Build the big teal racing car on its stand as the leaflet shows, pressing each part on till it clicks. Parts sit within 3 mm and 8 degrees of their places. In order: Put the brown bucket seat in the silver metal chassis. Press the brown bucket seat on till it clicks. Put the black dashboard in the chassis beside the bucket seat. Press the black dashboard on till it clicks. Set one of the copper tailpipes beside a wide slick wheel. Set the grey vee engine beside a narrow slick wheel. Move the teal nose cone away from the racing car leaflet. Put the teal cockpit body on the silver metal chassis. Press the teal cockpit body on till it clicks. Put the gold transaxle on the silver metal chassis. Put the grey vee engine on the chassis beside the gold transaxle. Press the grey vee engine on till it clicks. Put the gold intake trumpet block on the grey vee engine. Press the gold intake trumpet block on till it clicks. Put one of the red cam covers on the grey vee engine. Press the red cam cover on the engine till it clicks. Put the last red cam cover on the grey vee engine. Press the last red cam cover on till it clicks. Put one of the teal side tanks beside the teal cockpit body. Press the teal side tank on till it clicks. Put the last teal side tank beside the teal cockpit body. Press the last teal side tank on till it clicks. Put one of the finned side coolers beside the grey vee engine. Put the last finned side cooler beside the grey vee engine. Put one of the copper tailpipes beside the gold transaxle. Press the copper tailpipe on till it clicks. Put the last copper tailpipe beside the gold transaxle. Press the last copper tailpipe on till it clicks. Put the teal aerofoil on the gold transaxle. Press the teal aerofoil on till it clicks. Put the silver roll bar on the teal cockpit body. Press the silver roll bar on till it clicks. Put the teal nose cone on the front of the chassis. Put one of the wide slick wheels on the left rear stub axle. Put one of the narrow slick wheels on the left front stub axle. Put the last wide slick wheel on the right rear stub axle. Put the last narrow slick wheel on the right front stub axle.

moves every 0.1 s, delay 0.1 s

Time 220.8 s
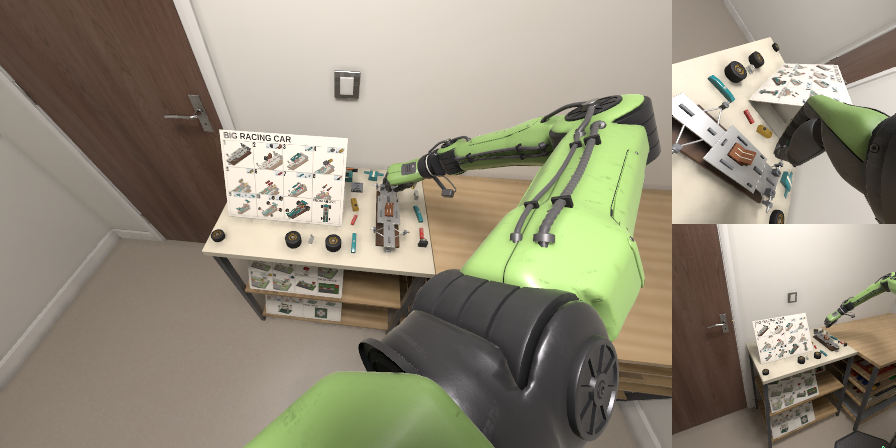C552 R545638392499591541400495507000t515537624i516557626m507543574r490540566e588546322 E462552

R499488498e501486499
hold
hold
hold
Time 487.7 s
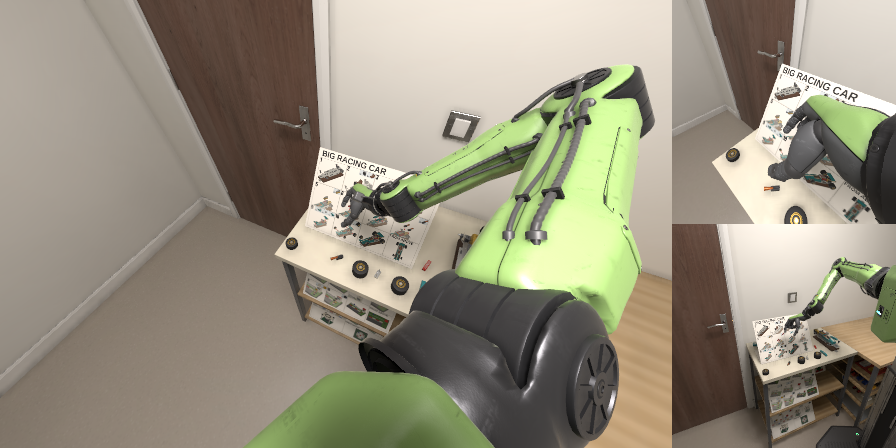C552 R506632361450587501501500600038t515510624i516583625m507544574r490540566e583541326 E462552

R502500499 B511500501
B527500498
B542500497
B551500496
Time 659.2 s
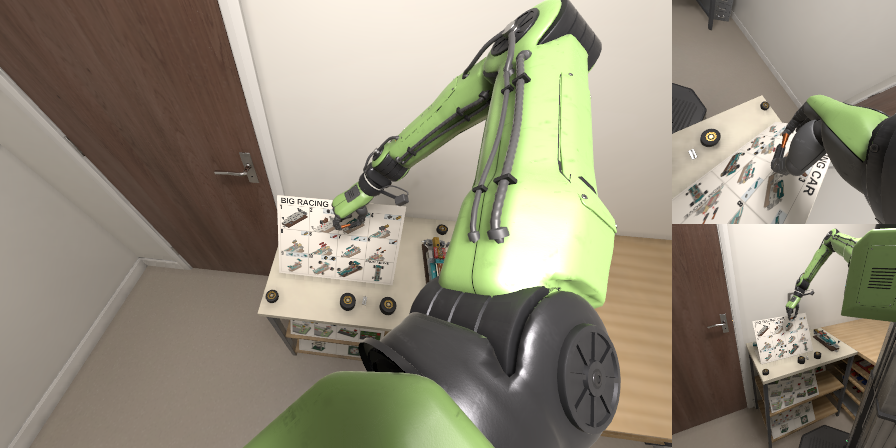C552 R510637361506599513402509481025t514519624i514574625m507545563r490543555e562528335 E462552

R510487545508517501500
R512487543507517501500
R514488541507518502500
R516489539506518503500
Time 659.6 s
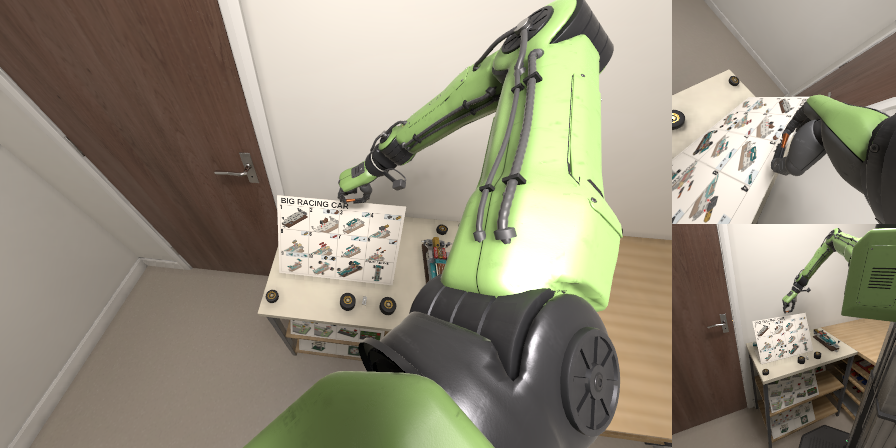C552 R514632380509597521401508507025t514519624i514574625m507545563r490543555e565528334 E462552

R518490536505518503500
R521491532504518503500
R523494528504519504500
R526497525503519504500
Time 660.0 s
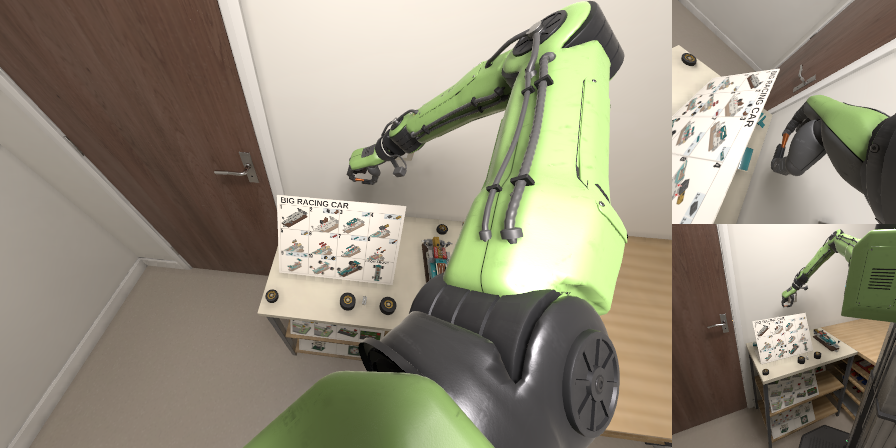C552 R522628395511596525406502533025t514519624i514574625m507545563r490543555e569530333 E462552

R528502521502518504500
R531505517501518505500
R533509513501518505500
R535511510500518505500
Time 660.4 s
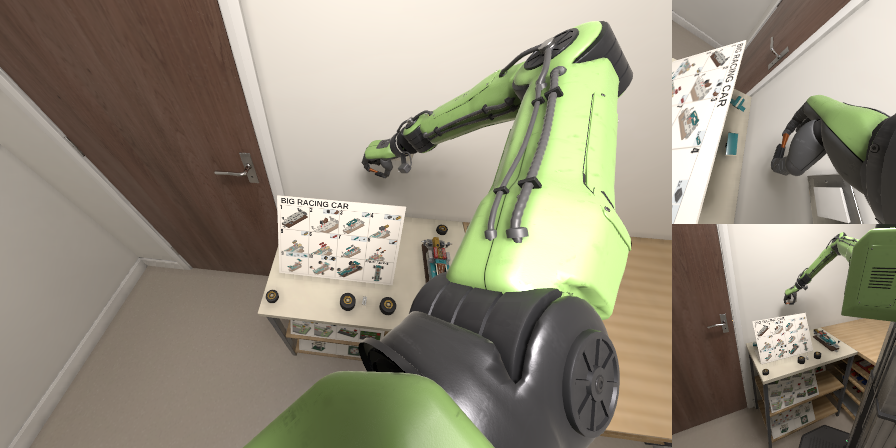C552 R535629403511597524418495557025t514519624i514574625m507545563r490543555e575535331 E462552

R536515506499518505500
R537517502499519505500
R539519499499519505500
R540521496498518505500
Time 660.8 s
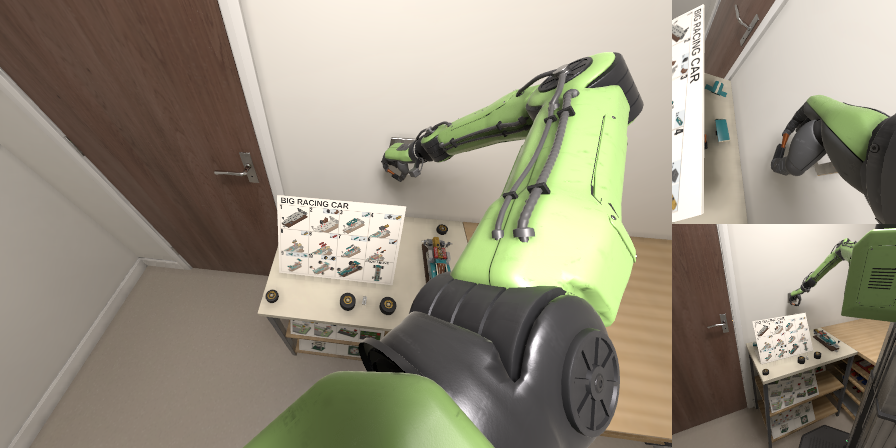C552 R550635405510598520437491577025t514519624i514574625m507545563r490543555e581542327 E462552

R541523492498518505500
R541523490498518504500
R542524487498518504500t503521495
R542525484497518504500
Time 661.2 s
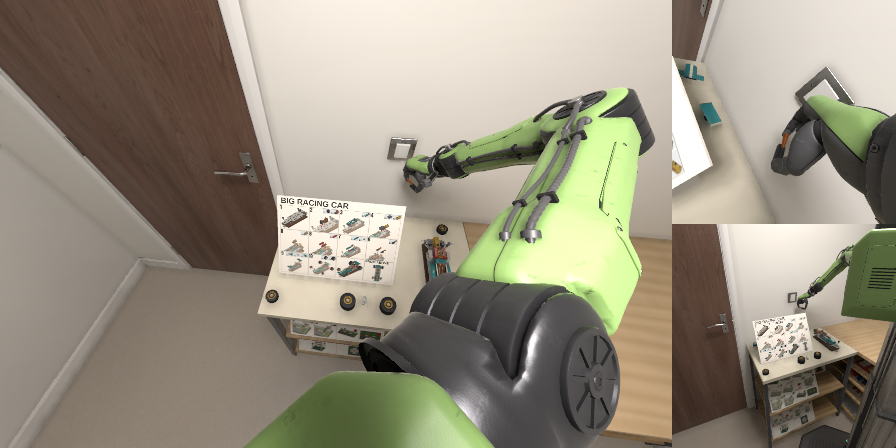C552 R567645401507599515459489591025t514519624i514574625m507545563r490543555e588550322 E462552

R543525482498519504500
R543525479498519504500
R542525477498518503500
R541523476498517503500
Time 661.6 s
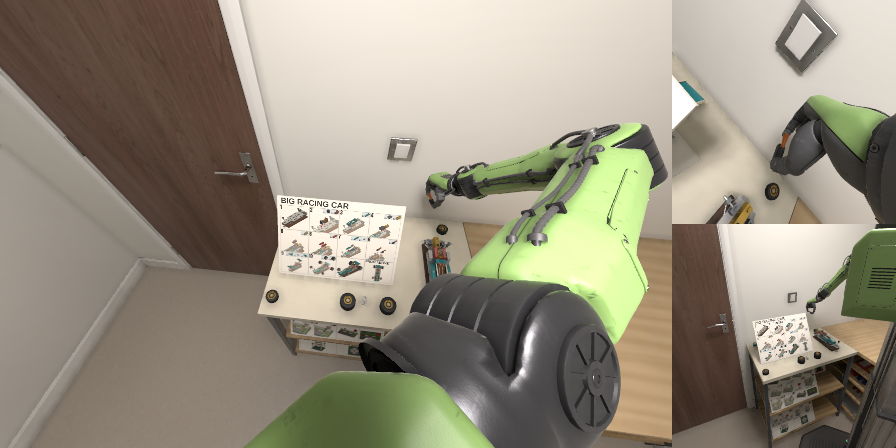C552 R585656393504599510486491599025t515520624i514574625m507545563r490543555e595557315 E462552

R535520477498516502500
R529516480498513501500
R521512485499510501500
R515508489500507501500
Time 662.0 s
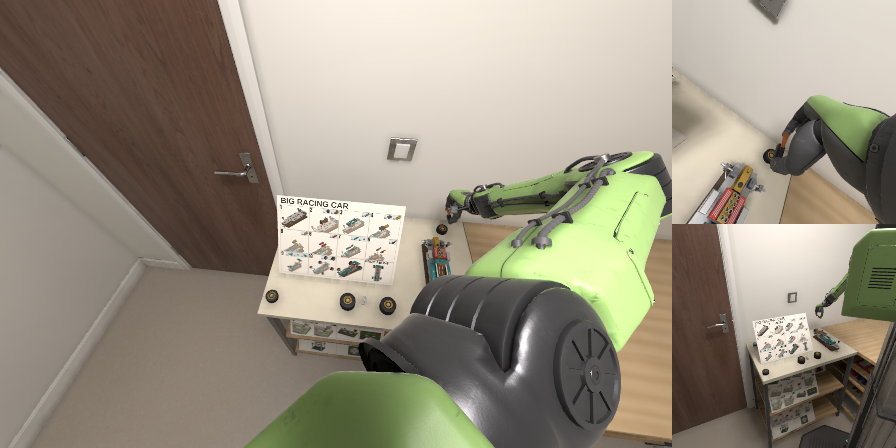C552 R599663384503600506507493600025t516520624i514574625m507545563r490543555e598562309 E462552

R508504493
hold
R500500500499500499500t500520496
hold
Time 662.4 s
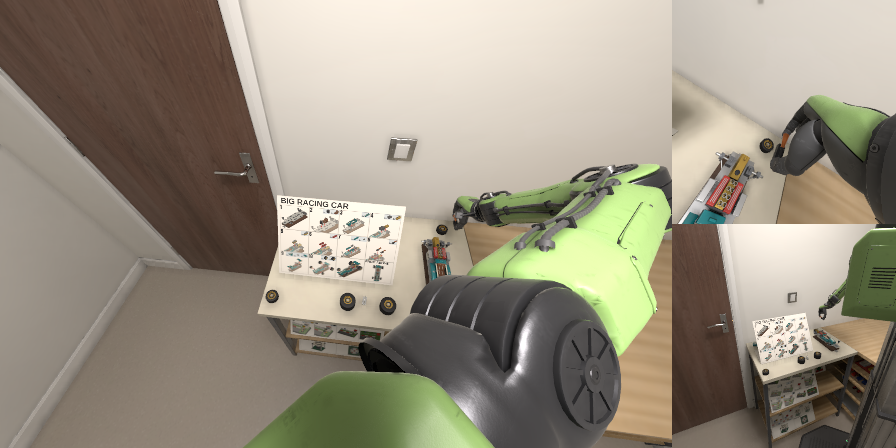C552 R602665382502600506512494599025t515520624i514574625m507545563r490543555e599563308 E462552

R499499500500500500500
R499499500
hold
hold
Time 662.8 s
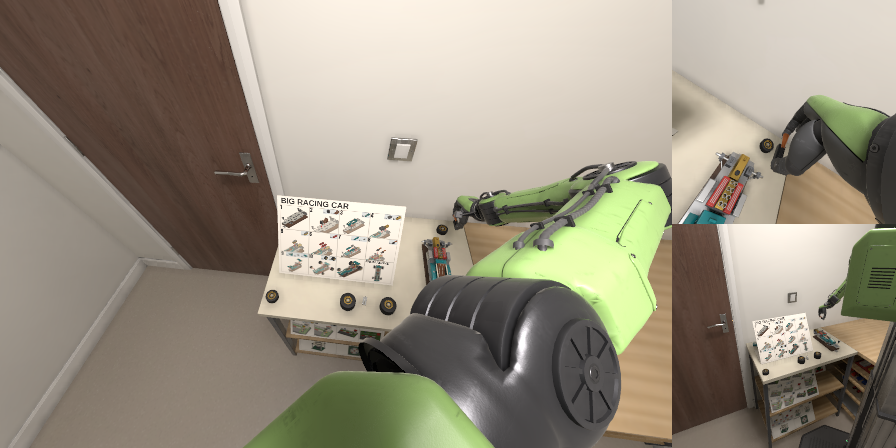C552 R602665382502600506512494599025t514519624i514574625m507545563r490543555e599563308 E462552

R500505500e500505500
R499512500e500512501
R500519500e500519500
R500525501e502526496
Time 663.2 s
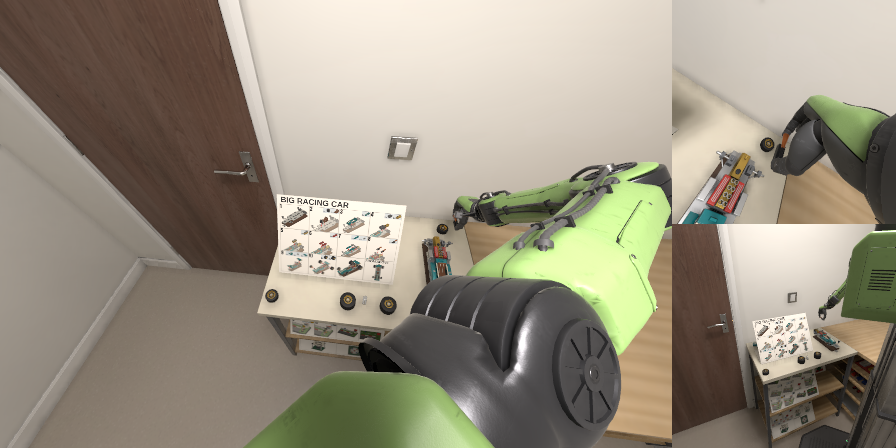C552 R602665382502600506512494599025t514519624i514574625m507545563r490543555e599564308 E462552

R500528501e503531493
R500529501e503531493
R500526502e501526497
R500524502e500523500
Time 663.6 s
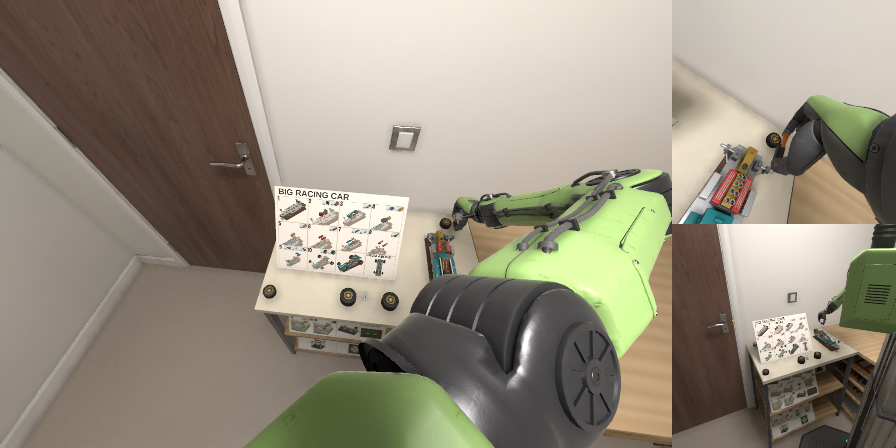C552 R602666382502600507511492599025t514519624i514574625m507545563r490543555e600566306 E462552

R499525503e500523500
R499525502e500523500
R500522501e498518505
R500514502e496510508
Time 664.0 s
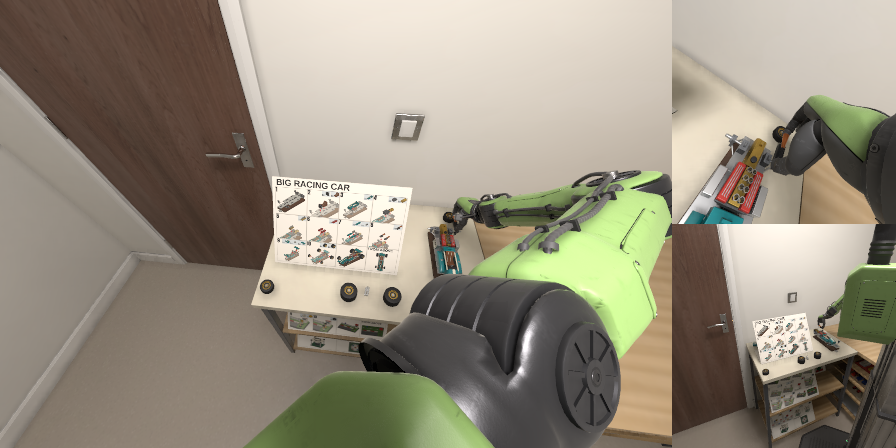C552 R602666382502600507511493599025t514519624i514574625m507545563r490543555e600565307 E462552

hold
R499500500
hold
hold
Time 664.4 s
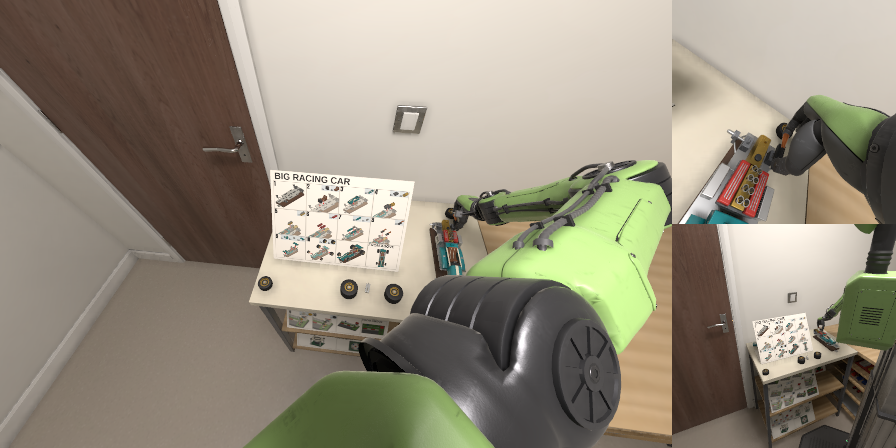C552 R602665382502600506512494599025t514519624i514574625m507545563r490543555e599562308 E462552

hold
R499500500
R497500500
hold
